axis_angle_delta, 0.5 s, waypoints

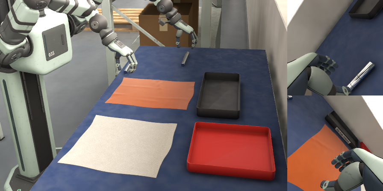R 467 0 79, 1 0 -100, 100 6 1, 42, tips 13 12 104, 18 67 105, 3 67 105, -10 67 102. L 575 352 75, -1 0 -100, -98 -22 1, 48, tips 13 -9 104, 18 -70 105, 4 -70 105, -10 -70 102. Base. Camera 1166 -1152 606, -43 79 -43, 89 46 -4

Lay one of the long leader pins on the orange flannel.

right position: 0.0 0.0 0.0; gripper: 4.2; thumb: 0.0 0.1 0.0; index: 0.0 0.0 0.0; middle: 0.0 0.0 0.0; ring: 0.0 0.0 0.0
left position: 0.0 0.6 -4.8; rotation: -0.08 0.11 0.99 0.9; gripper: 4.8; thumb: 0.0 0.0 0.0; index: 0.0 0.1 0.0; middle: 0.0 0.0 0.0; ring: 0.0 0.0 0.0
